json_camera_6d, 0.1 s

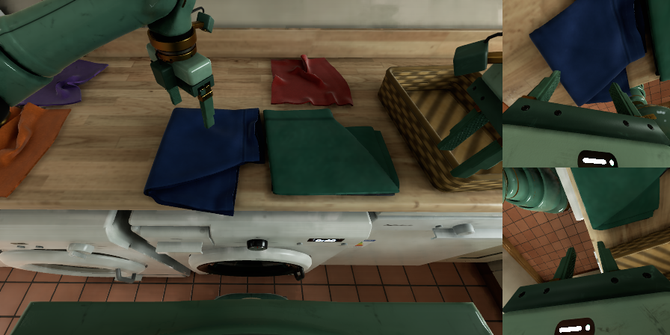R 308 -17 313, 0 56 83, 12 -82 56, 41. L -125 -122 437, -4 54 84, 76 56 -32, 92. Base. Head 0 56. Camera 1339, 0 -56 -83
{"right": {"position": [0.308, -0.017, 0.313], "rotation": [-0.993, -0.101, 0.065, 0.120, -0.820, 0.560], "gripper": 0.041}, "left": {"position": [-0.125, -0.122, 0.437], "rotation": [0.647, -0.627, 0.434, 0.761, 0.562, -0.323], "gripper": 0.092}, "base": [0.000, 0.000, 0.000], "head": [0.001, 0.980]}

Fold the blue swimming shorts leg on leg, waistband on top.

{"right": {"position": [0.308, -0.017, 0.313], "rotation": [-0.993, -0.101, 0.065, 0.120, -0.820, 0.560], "gripper": 0.041}, "left": {"position": [-0.122, -0.115, 0.447], "rotation": [0.747, -0.547, 0.378, 0.664, 0.640, -0.387], "gripper": 0.095}, "base": [0.000, 0.000, 0.000], "head": [0.001, 0.979]}
